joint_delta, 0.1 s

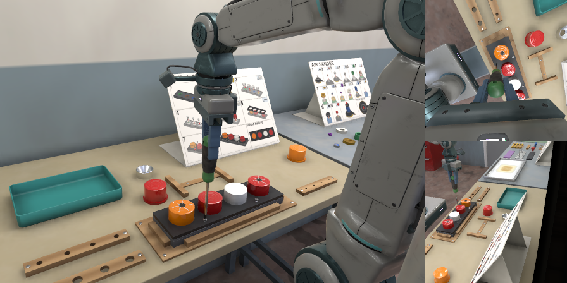R joints 8 -11 12 117 2 74 -68, 369 33 1075, 0 -1 -100, 95 -31 0, 31. Torso joints 431. Base. Camera -117 388 1351, 74 -55 -40, -57 -82 6

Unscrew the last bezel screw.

R457501464506492491209469 B500500500
